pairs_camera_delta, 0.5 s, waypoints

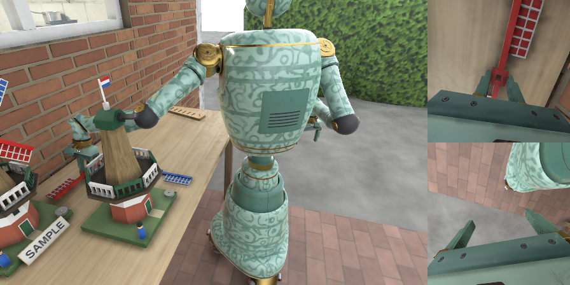R 505 -11 1325, 0 86 51, -98 11 -18, 110. L -537 123 1018, -9 92 39, -95 -20 25, 33. Base. Camera 1402, -1 -86 -51

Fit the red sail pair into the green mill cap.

R: position x=+0 y=+0 z=+0 | L: position x=+67 y=-160 z=-62 rotation rx=+7.1 ry=+2.4 rz=+30.4 grip=-33
